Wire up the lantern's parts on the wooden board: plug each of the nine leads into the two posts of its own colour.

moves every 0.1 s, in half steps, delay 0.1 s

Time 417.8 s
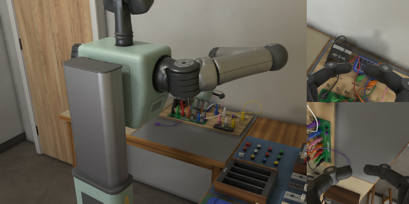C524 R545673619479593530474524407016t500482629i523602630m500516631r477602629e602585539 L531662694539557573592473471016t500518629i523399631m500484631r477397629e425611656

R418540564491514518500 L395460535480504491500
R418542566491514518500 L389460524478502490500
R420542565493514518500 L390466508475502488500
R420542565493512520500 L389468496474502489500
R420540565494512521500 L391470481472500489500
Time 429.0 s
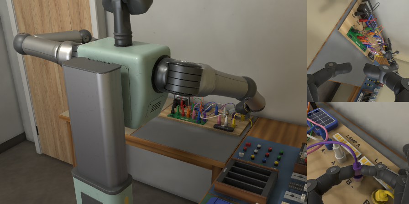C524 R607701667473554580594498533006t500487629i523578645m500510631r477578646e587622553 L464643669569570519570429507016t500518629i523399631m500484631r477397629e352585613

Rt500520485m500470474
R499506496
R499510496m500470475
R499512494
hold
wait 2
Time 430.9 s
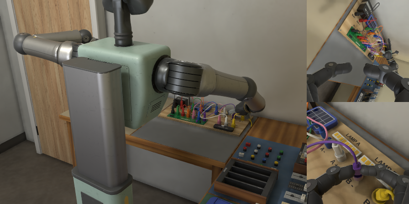C524 R607702667473555579594498533008t500486629i523593637m500512630r477591638e587622553 L465643669569570519570429507016t500518629i523399631m500484631r477397629e351585613

R496472503t500496500i500508494r500510492
R496464503t500498500m500502500
R498474502
R498490498m500499500
Rt500501500i500502498
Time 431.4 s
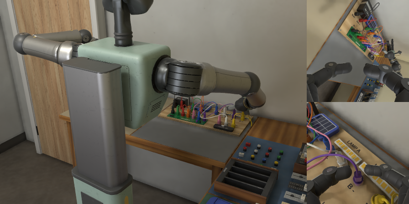C524 R607696668473554580594498533018t500482629i523601630m500517630r477602630e590617553 L464643669569570519570429507016t500518629i523399631m500484631r477397629e351585613

Ri500502498
Rt500498500m500502500
R502492489t500496500m500504500
R505486483
R508472476
R507456472500500500500
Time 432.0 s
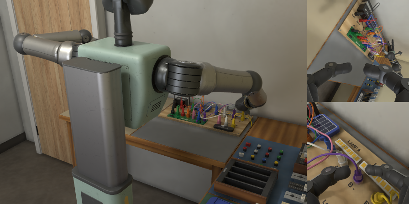C524 R608695666473554580594498533023t500479629i523601631m500520630r477602629e593613550 L465643669569570519570429507016t500518629i523399631m500484631r477397629e351585613

R507434474496502499500
R504414479
R498402476494500501500
R490404467490500502500
R476422447486502501500
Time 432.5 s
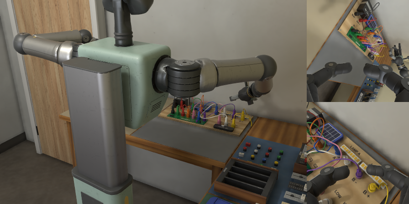C524 R608674660475557578595499532024t500478629i523601631m500520630r477602629e602590540 L465643669569570519570429507016t500518629i523399631m500484631r477397629e351585613

R462444428484504499500
R452462415482504499500
R449470412480504500500
R449476412478504500500e509460437
R447476412478504500500e511478435
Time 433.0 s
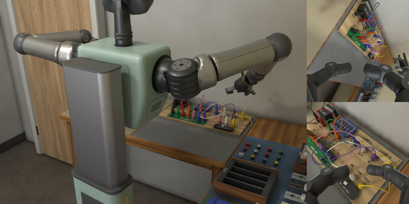C524 R597662640478570569596503527024t500478629i523601631m500520630r477602629e605570522 L465643669569570519570429507016t500518629i523399631m500484631r477397629e351585613

R450476414478504500500e509486437
R450476414477504498500e504484446
R449476412477506498500e503490451
R448476414479506498500
R453478421479506498500
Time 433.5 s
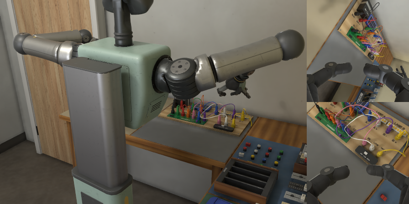C524 R583655616483582555598507521024t500478629i523601631m500520630r477602629e607567506 L465643669569570519570429507016t500518629i523399631m500484631r477397629e352585613

R460480434482504499500e500496476
R471486452488502500500
R484494468492502499500
R493496483
hold
